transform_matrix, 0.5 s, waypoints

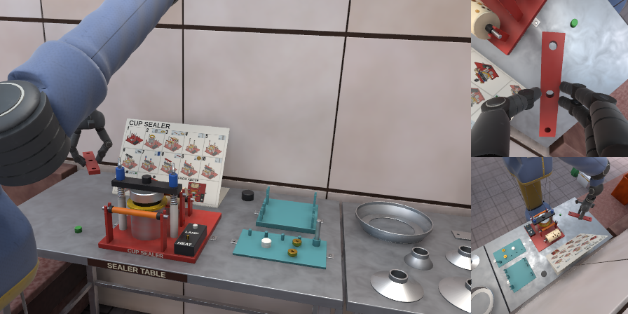R 753 70 180, 1 0 -100, -61 80 0, 30, tips 0 -26 176, 15 27 178, -15 27 178. Base. Camera -452 -700 659, 93 20 -32, 22 -97 4
matrix: -0.795 -0.607 0.008 0.753 -0.607 0.795 0.001 0.070 -0.007 -0.005 -1.000 0.180; gripper: 0.030; thumb: 0.000 -0.026 0.176; index: 0.015 0.027 0.178; middle: -0.015 0.027 0.178
base: 0.000 0.000 0.000

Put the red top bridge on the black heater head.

matrix: -0.339 -0.941 -0.001 0.693 -0.941 0.339 -0.002 -0.041 0.002 0.000 -1.000 0.253; gripper: 0.016; thumb: 0.000 -0.008 0.169; index: 0.015 0.013 0.173; middle: -0.015 0.013 0.174
